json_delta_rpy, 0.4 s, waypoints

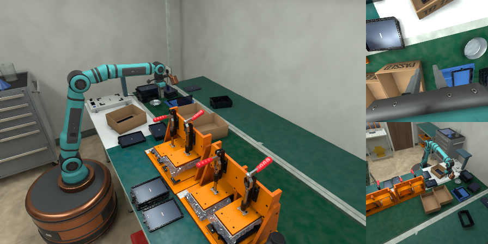R 818 20 211, 5 0 -100, -1 100 -1, 30. Base. Camera 168 -1445 967, 42 73 -54, 86 -51 -1

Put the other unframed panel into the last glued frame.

{"arm": {"position": {"x": 149.8, "y": 47.7, "z": -46.7}, "rotation": {"roll": 0.2, "pitch": 2.8, "yaw": 0.0}}}
